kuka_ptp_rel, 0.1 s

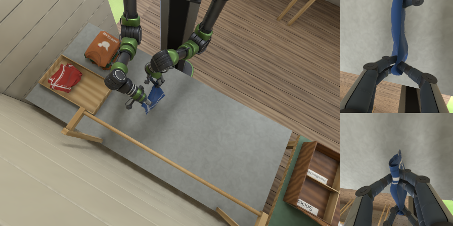R joints -9 23 93 49 -93 128, 587 -24 244, -5 23 -97, -25 -94 -21, 0, tips 0 -13 145, 12 3 146, -12 3 146. L joints -27 12 115 28 -112 114, 468 7 244, 16 17 -97, -24 -95 -21, 0, tips 0 10 142, 12 -3 146, -12 -5 144. Torso joints 742. Base. Camera 841 137 1157, -25 -2 -97, -26 96 5

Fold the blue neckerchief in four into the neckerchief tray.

R: PTP_REL {A1 0.04, A2 0.05, A3 -0.13, A4 0.03, A5 0.01, A6 -0.06}
L: PTP_REL {A1 -0.01, A2 0.07, A3 -0.13, A4 -0.01, A5 0.03, A6 -0.01}
SET_base({forward -0.5, left -26.8, turn_left 0.03})
